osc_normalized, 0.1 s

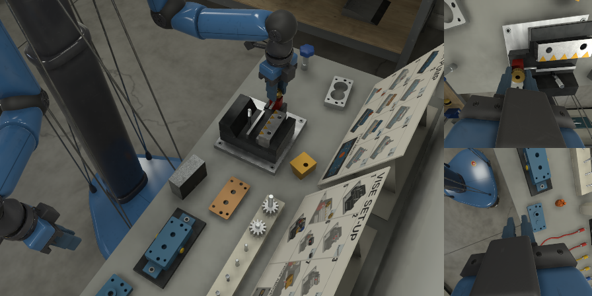R 336 -347 164, 17 31 -93, 99 -3 17, 16. L 422 288 119, 0 0 -100, -15 -99 0, 27. Base. Camera 838 -377 973, -40 41 -82, 77 63 -6

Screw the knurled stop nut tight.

[0.000, 0.000, 0.000, 0.000, 0.000, 0.000, 0.65, 0.000, 0.000, 0.000, 0.000, 0.000, -0.359, 1.00, 0.000, 0.000, 0.000]
